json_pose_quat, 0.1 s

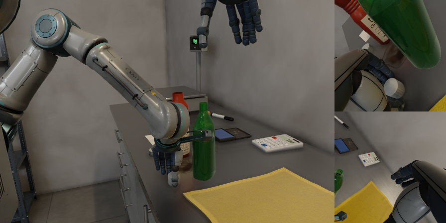R 584 -1 376, 0 0 -100, 93 37 0, 93, tips 15 -10 122, 21 103 119, 4 105 123, -13 105 119, -28 101 98. L 507 131 22, 0 0 -100, -21 -98 0, 44, tips 15 -18 122, 21 -77 123, 4 -77 123, -12 -78 120, -27 -79 107. Camera 331 -469 374, 26 93 -26, 96 -28 -5
{"right": {"position": [0.584, -0.001, 0.376], "rotation": [0.000, -0.561, -0.828, 0.000], "gripper": 0.093, "thumb": [0.015, -0.010, 0.122], "index": [0.021, 0.103, 0.119], "middle": [0.004, 0.105, 0.123], "ring": [-0.013, 0.105, 0.119], "little": [-0.028, 0.101, 0.098]}, "left": {"position": [0.507, 0.131, 0.022], "rotation": [0.000, -0.994, 0.108, 0.001], "gripper": 0.044, "thumb": [0.015, -0.018, 0.122], "index": [0.021, -0.077, 0.123], "middle": [0.004, -0.077, 0.123], "ring": [-0.012, -0.078, 0.120], "little": [-0.027, -0.079, 0.107]}}

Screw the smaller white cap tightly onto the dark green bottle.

{"right": {"position": [0.584, 0.000, 0.376]}, "left": {"position": [0.507, 0.131, 0.020], "thumb": [0.015, -0.017, 0.122], "little": [-0.027, -0.080, 0.107]}}
